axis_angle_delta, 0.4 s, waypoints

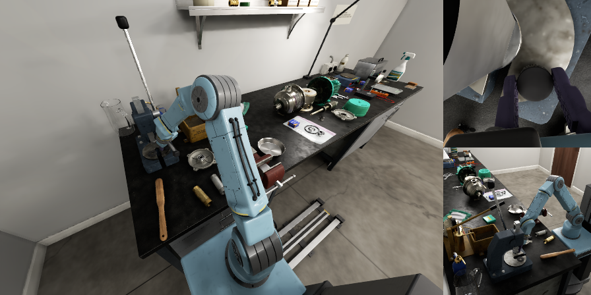R 633 117 986, 40 22 -89, 50 -87 0, 35. Camera 11 142 1506, 62 -38 -69, -52 -85 0

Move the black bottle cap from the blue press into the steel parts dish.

position: -6.2 -5.2 5.6; rotation: -0.26 0.61 -0.75 4.9; gripper: 3.2
